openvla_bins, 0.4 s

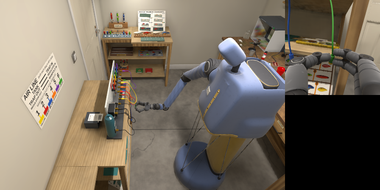R -87 138 2115, -100 0 -7, -5 -74 67, 4, tips 0 -15 158, 15 10 160, -15 11 160. Base. Camera 2076, 0 -73 -69

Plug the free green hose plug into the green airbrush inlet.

154 100 91 181 91 75 0 128 128 128 128 127 128 128 128 128 128 128 128
